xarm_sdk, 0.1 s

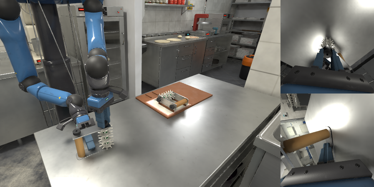R 573 -140 18, 84 -16 -52, -51 10 -86, 0. L 596 -83 124, 0 0 -100, 40 -92 0, 26. Base. Camera 1069 -338 509, -65 62 -45, 69 72 1
right.set_servo_cartesian([573.2, -140.2, 17.9, -121.1, 0.0, -100.8])
right.set_gripper_position(0)
left.set_servo_cartesian([596.3, -82.8, 123.6, -179.9, -0.1, 23.4])
left.set_gripper_position(236)
base.move(0.0, 0.0, 0.0)

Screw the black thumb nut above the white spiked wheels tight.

right.set_servo_cartesian([573.1, -140.6, 5.9, -122.9, 0.0, -100.6])
right.set_gripper_position(4)
left.set_servo_cartesian([599.3, -82.9, 122.2, -179.9, -0.1, -5.0])
left.set_gripper_position(188)
base.move(0.1, -0.1, 0.0)
